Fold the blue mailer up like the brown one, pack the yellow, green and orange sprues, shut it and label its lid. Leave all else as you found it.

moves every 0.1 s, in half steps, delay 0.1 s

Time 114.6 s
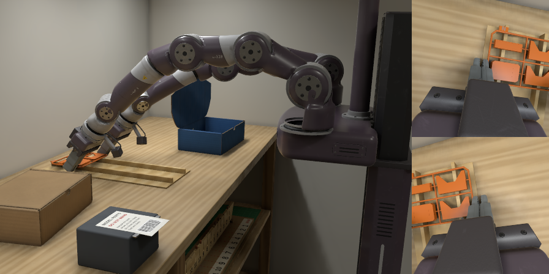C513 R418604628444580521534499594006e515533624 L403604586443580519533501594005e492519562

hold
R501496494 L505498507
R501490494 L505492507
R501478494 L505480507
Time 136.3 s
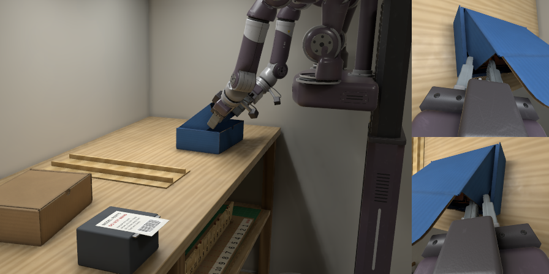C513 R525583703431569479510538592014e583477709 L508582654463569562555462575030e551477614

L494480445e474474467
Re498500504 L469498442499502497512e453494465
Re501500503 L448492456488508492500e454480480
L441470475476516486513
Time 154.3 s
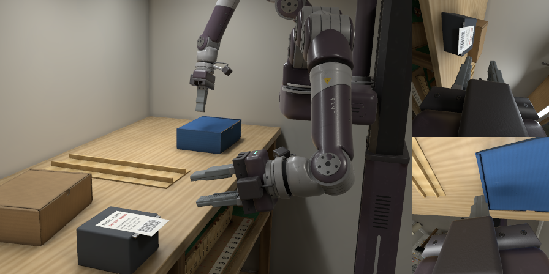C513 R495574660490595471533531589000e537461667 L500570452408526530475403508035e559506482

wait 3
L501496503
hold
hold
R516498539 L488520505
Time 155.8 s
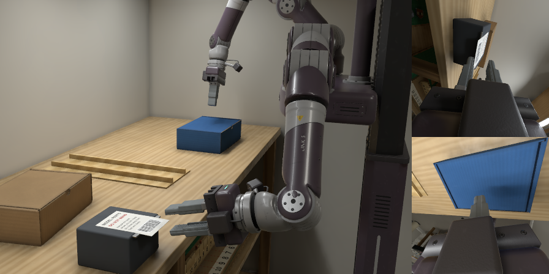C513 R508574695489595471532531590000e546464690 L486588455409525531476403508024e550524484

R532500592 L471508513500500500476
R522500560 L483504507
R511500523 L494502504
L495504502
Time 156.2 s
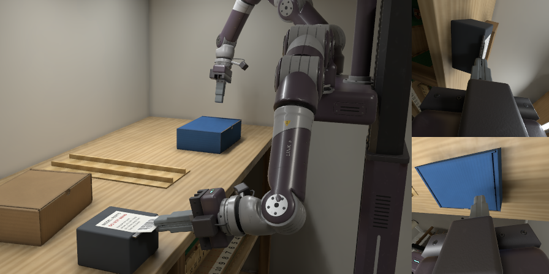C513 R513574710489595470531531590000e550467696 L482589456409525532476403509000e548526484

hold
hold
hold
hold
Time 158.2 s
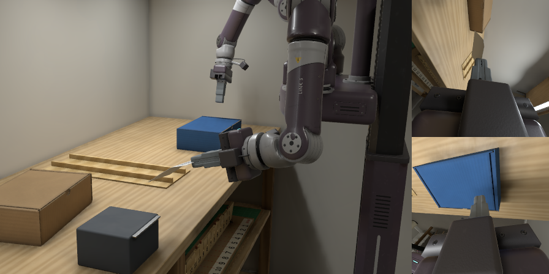C513 R513574710490595471531531590000e550467696 L498569496422531554477405522000e550488490

L505494643496530498500
L507496644496528498500
L507496642495528497500
L507496642495530497500
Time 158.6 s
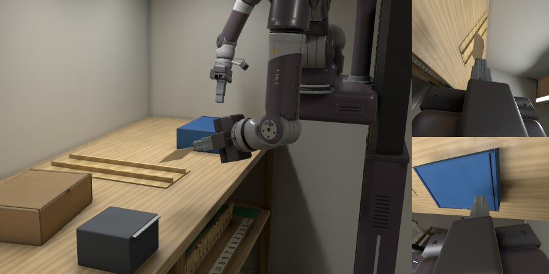C513 R513574710490595471531531590000e550467696 L498568525434535566480406529000e542481497

L507496640496530498500
L507496640496528498500
L508494640495528497500
L509496639495528497500
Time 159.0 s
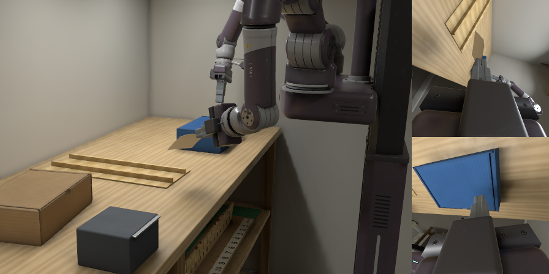C513 R513574710490595471531531590000e550467696 L499568554449538577485408536000e529477509

L509496639495528497500
L510496637495528497500
L508496636495528497500
L508498636496528498500
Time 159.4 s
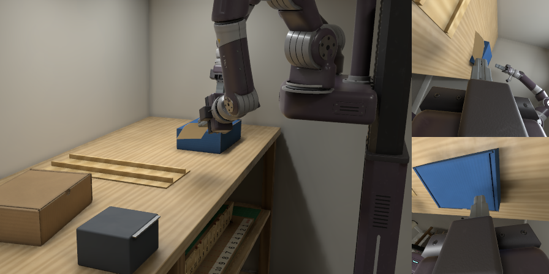C513 R513574710490595471531531590000e550467696 L499567582465543583490410542000e514475530

L511498635496526498500
L509496634494526499500
L507496633494528499500
L507496633495528497500
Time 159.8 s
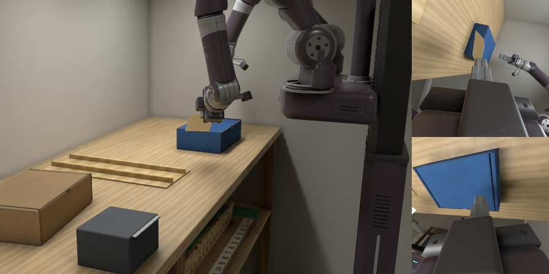C513 R513574710490595471531531590000e550466696 L500567611482547587498412547000e508472560

L508498623496524498500
L507496580498516499500
L503498530
hold
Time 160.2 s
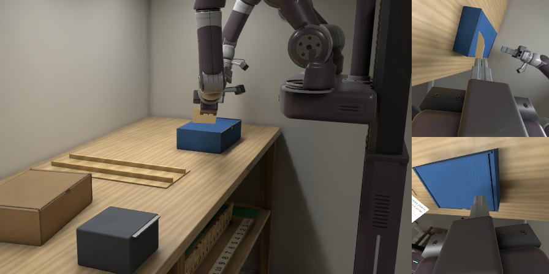C513 R513575711490595471531531590000e550466696 L501567629493549587502413549000e510470576

L502498496
hold
hold
L501498498
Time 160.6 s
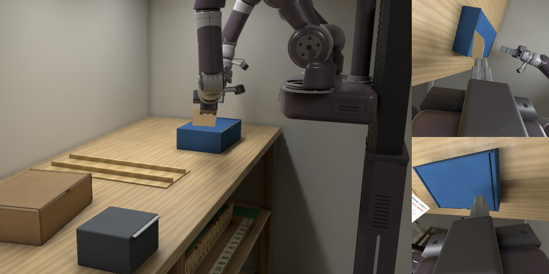C513 R513574710490595471531531590000e550466696 L501567628493548587502413549000e510470576

L500500496
hold
hold
hold
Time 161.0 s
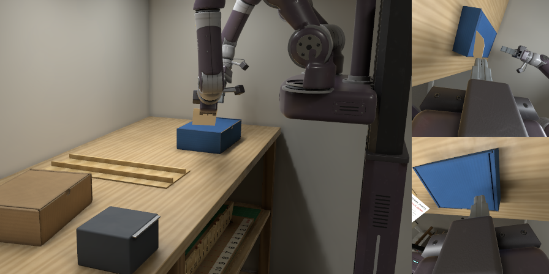C513 R513574710490595471531531590000e550466696 L501567628493548587502413549000e509471575

L504498551498510499500
L506498606496520498500
L507496635495526497500
L506496632495526497500
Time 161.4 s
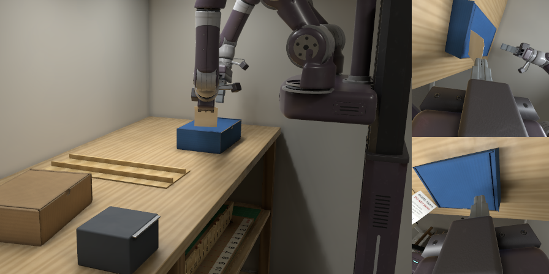C513 R513574710490595471531531590000e550466696 L502567646504550586507414550000e512471588

L505496630494526499500
L505496630494526499500
L505494630496526498500
L505496621496524498500
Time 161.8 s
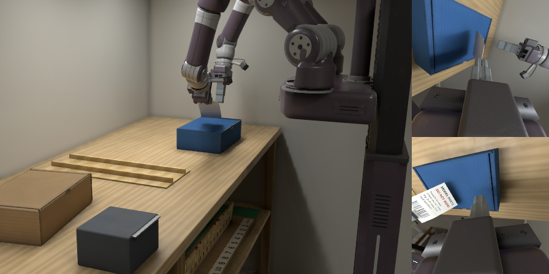C513 R513574710490595471531531590000e550466696 L503566673521554582515416551000e516475603

L503496575498516499500
L502496528
L500496500
hold
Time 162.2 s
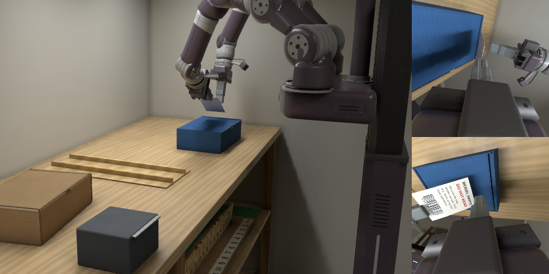C513 R513574710490595471531531590000e550466696 L503566683528554579518416551000e516479608

hold
hold
L503522499
L505542498
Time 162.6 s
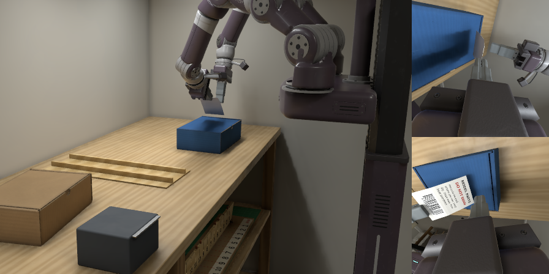C513 R513574710490595471531531590000e550466696 L503567683527554579518416551000e516480609

L504550493
R499500493 L500546487
R493506474 L496542480
R488516452 L495542478
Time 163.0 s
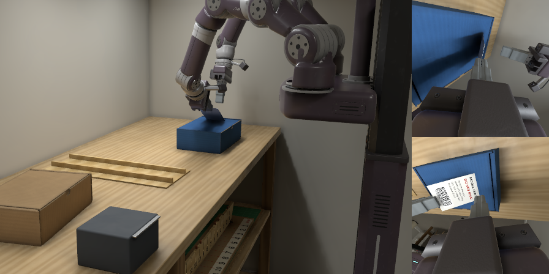C513 R512575709490595471531531590000e549466695 L503578682528554579518416551000e513488610

R484522438 L494542477
R483526440 L495538479
R487536454 L498524486
R492548467
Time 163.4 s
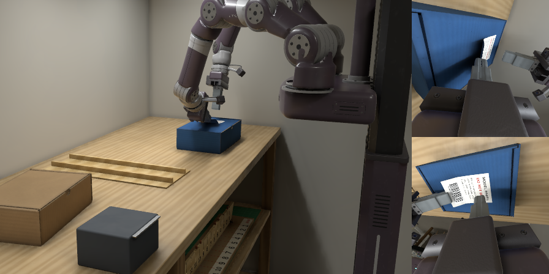C513 R509581697490595471531531590000e544469691 L502586678528554580518416551000e510494609

R498550481
R500542491500500500500 L501498498500500500510
R502522496 L501498498500500500509
R501508498
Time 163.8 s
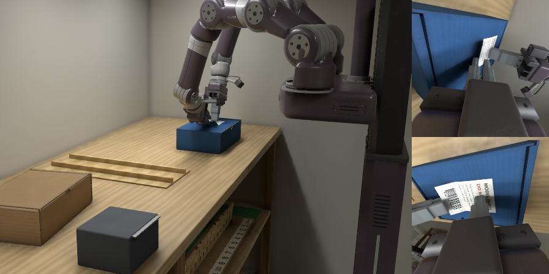C513 R508590695490595471531531590000e540474692 L502586678527554579518416551008e510494609

hold
L501498498500500500507
hold
hold
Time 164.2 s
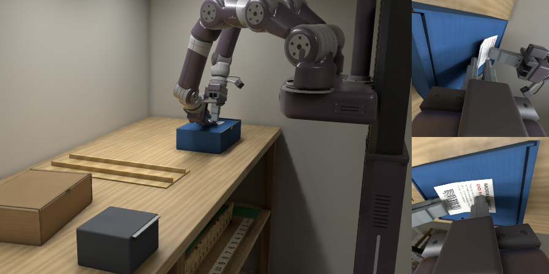C513 R508590695490595471531531590000e540475692 L502586678527554579518416551015e510494609

hold
L500496496
L495488482
L489480463
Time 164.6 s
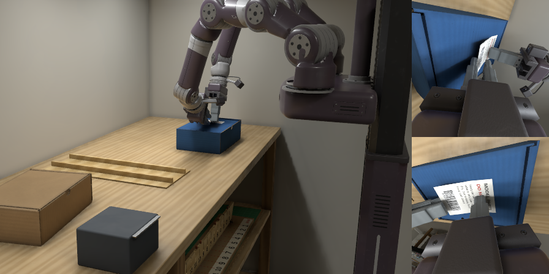C513 R508590695490595471531531590000e540475692 L501585677527554579518416551015e510494609

L486468453
R502500496 L482456451500500500514
R496484485 L482438446
R492468471 L484428447
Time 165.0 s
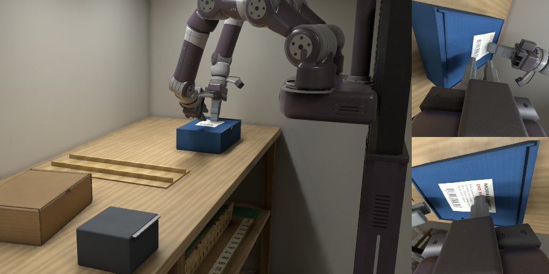C513 R508589695490595471531531590000e540474692 L498578668527554580518416551029e508487603

R487474458 L491446464
R487494454 L499476484
R492518467
R497530487 L500500500
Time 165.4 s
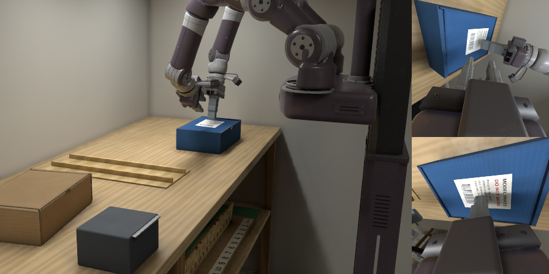C513 R505587687490595471531531590000e539471687 L496569662527554579518416551029e509478597

R499522497
R502504496
R498484486
R492468471
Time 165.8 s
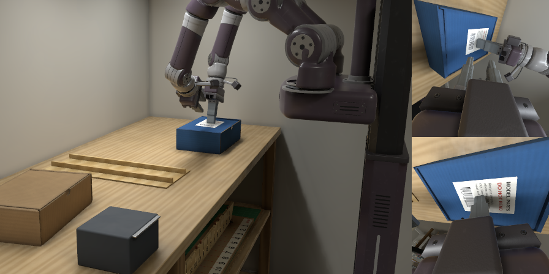C513 R505589685490595471531531590000e537473686 L496570662527554579518416551029e509478597

R485474459
R486494453
R492518467
R498530486
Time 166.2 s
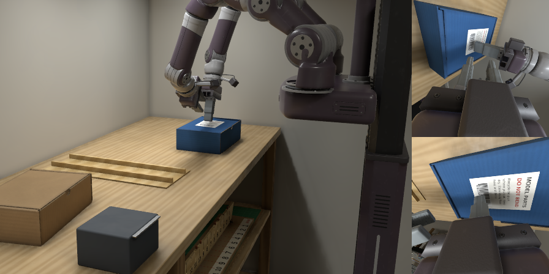C513 R502587677490595471531531590000e535471680 L496570662527554579518416551029e509478597

R501522498
hold
hold
R506472510
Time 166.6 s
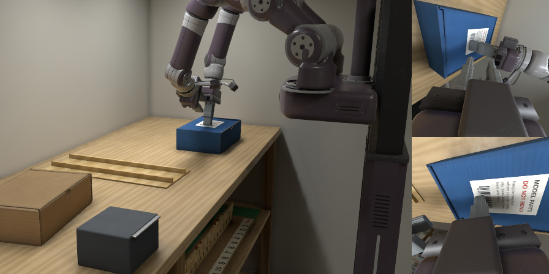C513 R502590677490595470531531590000e534473681 L496570662527554579518416551029e509478597

R509440522500500500520
R514424538
R521426548500500500528
R522430555
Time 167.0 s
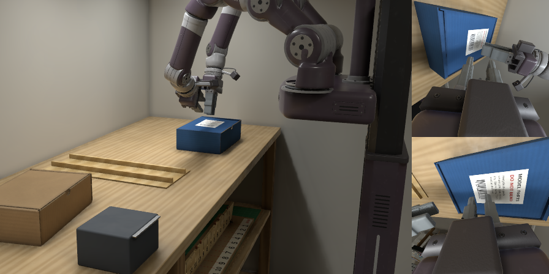C513 R504577684489595471531531590040e542464682 L496570662527554579518416551029e509478597

R521434557501500498520
R520434559
R520438555
R514458534500500500500
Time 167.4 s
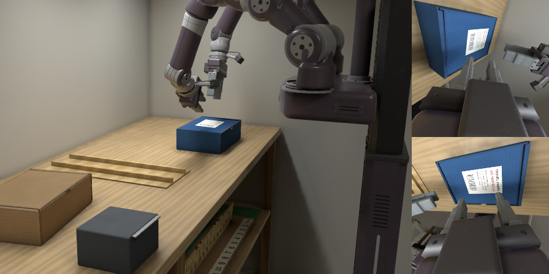C513 R508564696490595471531531590060e550457685 L496570662527554579518416551029e509478597

R507484513
hold
R501498498
hold
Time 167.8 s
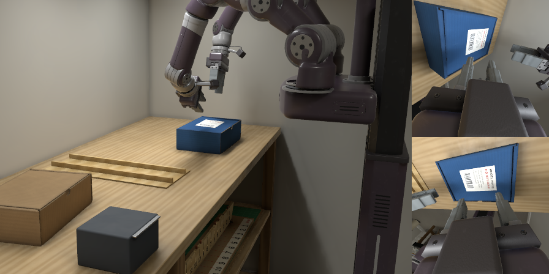C513 R509562698490595471531531590060e551457686 L496570662527554579518416551029e509478597

hold
R502496496
hold
hold
hold
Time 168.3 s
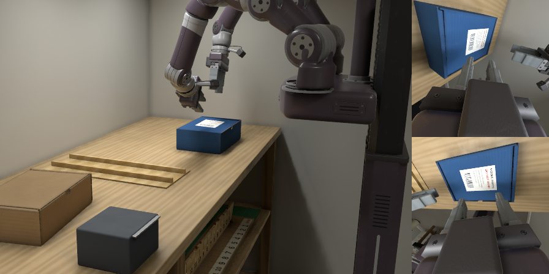C513 R509562698490595471531531590060e552457685 L496570662527554579518416551029e509478597

hold
hold
hold
hold
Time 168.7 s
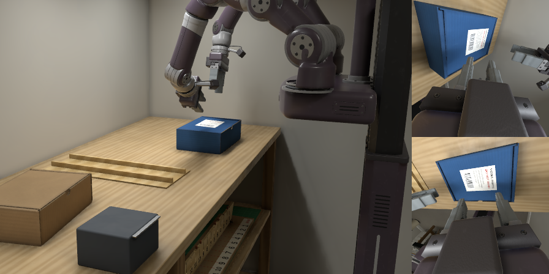C513 R509562698490595471531531590060e552457685 L496570662527554579518416551029e509478597

hold
hold
hold
hold
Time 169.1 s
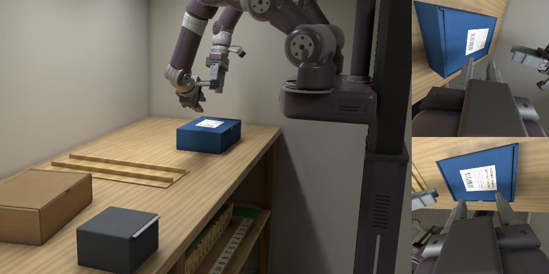C513 R509562698490595471531531590060e552457685 L496570662527554579518416551029e509478597

done
